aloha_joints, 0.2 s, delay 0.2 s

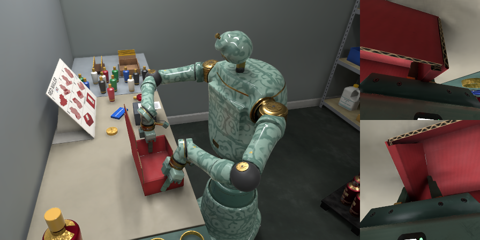R joints 88 29 -93 100 112 -103 108, 467 -112 34, 1 -2 -100, 8 100 -2, 38. L joints 88 41 -102 118 71 -86 108, 490 150 24, 47 -3 -88, 6 100 -1, 11. Torso joints 335. Base. Camera 731 879 875, -33 -76 -56, -92 39 1
[1.536, 0.724, -1.781, 2.066, 1.246, -1.494, 1.889, 0.10, 1.538, 0.509, -1.625, 1.743, 1.956, -1.793, 1.882, 0.34, 0.335, 0.000, 0.000, 0.000]

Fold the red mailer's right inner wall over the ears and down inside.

[1.502, 0.723, -1.792, 2.059, 1.166, -1.477, 1.910, 0.09, 1.523, 0.483, -1.648, 1.705, 1.942, -1.802, 1.880, 0.34, 0.334, 0.000, 0.000, -0.001]
